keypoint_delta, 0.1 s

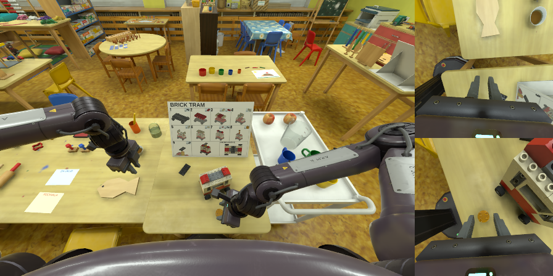R 56 619 132, -33 94 9, 26 0 97, 43. L -292 513 266, 0 100 0, 15 0 99, 19. Base. Head -1 50. Camera 669, 0 77 64, 100 0 0

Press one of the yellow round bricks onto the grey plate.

R500513499 L500500500 B500500500
